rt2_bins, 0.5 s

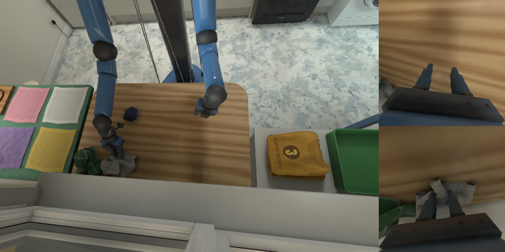R 705 -212 173, 50 0 -86, 0 100 0, 30. L 488 215 239, -5 -31 -95, 13 94 -31, 44. Base. Camera 812 276 1028, -31 -14 -94, -8 99 -12

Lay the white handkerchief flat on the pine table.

0 128 128 128 128 128 128 214 128 128 128 128 128 128 135 128 128 128
